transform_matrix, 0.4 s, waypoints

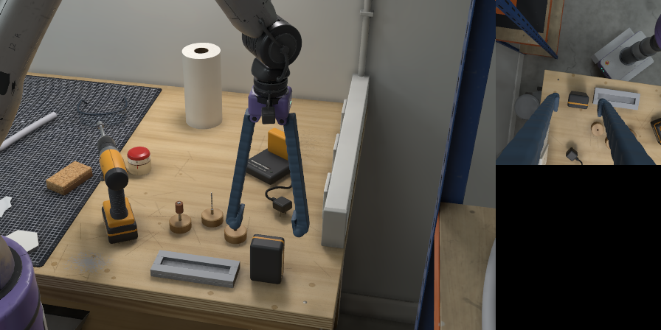R 624 -69 163, -1 0 -100, -72 69 1, 110. Camera -70 -1074 1106, 45 70 -55, 84 -54 0
matrix: -0.693 -0.721 -0.005 0.624 -0.721 0.693 0.002 -0.069 0.002 0.005 -1.000 0.163; gripper: 0.110

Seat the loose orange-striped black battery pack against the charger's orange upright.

matrix: -0.705 -0.709 -0.006 0.627 -0.709 0.705 0.002 -0.066 0.002 0.006 -1.000 0.095; gripper: 0.094
